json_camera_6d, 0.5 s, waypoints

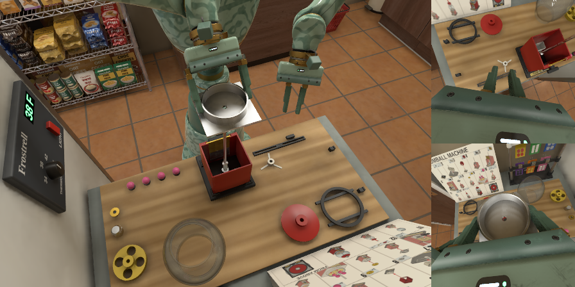R 19 -93 575, 27 94 21, -94 30 -14, 101. L 213 -98 737, -9 92 39, -98 -16 15, 24. Base. Camera 792, -4 -55 -84
{"right": {"position": [0.019, -0.093, 0.575], "rotation": [0.198, 0.155, -0.968, -0.944, 0.297, -0.145], "gripper": 0.101}, "left": {"position": [0.213, -0.098, 0.737], "rotation": [-0.198, 0.363, -0.910, -0.976, -0.161, 0.148], "gripper": 0.024}, "base": [0.000, 0.000, 0.000]}

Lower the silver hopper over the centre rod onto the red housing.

{"right": {"position": [0.017, -0.088, 0.583], "rotation": [0.197, 0.150, -0.969, -0.943, 0.300, -0.145], "gripper": 0.091}, "left": {"position": [0.213, -0.097, 0.738], "rotation": [-0.196, 0.359, -0.913, -0.976, -0.165, 0.145], "gripper": 0.024}, "base": [0.000, 0.000, 0.000]}
